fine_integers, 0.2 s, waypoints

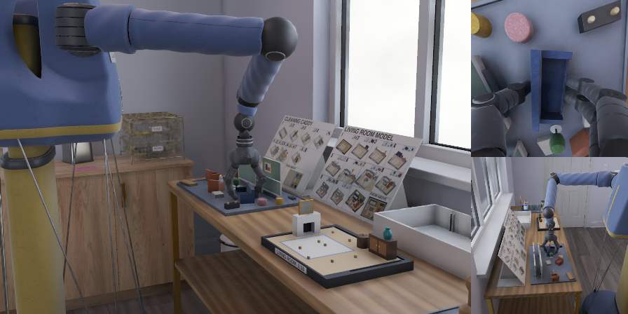R 603 -5 30, -1 0 -100, -100 7 1, 56, tips 0 -41 176, 15 37 178, -15 37 178. Base. Camera 196 -1858 508, 19 96 -18, 98 -20 -2
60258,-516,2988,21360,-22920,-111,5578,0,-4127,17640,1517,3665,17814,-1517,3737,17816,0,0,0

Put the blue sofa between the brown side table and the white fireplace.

60108,-549,2692,21306,-22866,-205,3754,0,-3708,17633,1517,3353,17811,-1517,3314,17815,3,1,-1
